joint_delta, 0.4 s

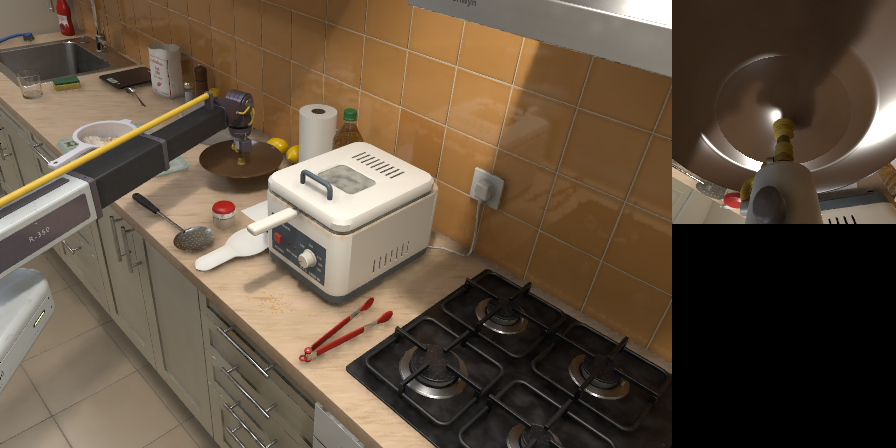R joints -64 91 200 221 0 -91 -62, 439 813 59, 0 0 -100, 80 60 0, 0. Torso joints 644. Camera 729 -699 875, 0 83 -56, 100 3 5

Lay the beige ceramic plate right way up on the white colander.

R474558499499500442502500
